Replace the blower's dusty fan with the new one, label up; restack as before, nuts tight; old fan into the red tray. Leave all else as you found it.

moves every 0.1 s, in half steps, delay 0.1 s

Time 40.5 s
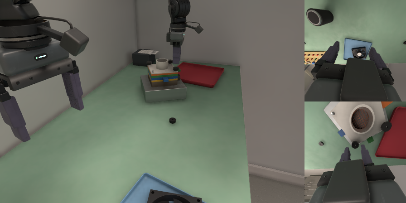C529 R524571463500600500521500598036e572475511 L456550321500600500552500585094e472463253

hold
hold
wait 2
R500514500
R500528498
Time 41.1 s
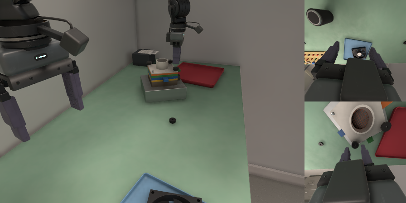C529 R524572463500600500521500598036e572476511 L456550321500600500552500585094e472463253

R500534498
R500532500
R500526502
R500516500
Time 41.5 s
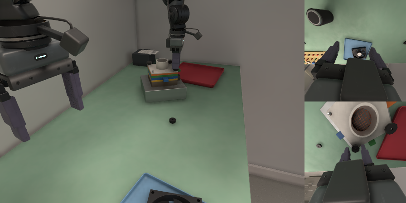C529 R524579463500600500521500598036e572480510 L456550320500600500552500585094e472463253

R500508500
hold
hold
hold
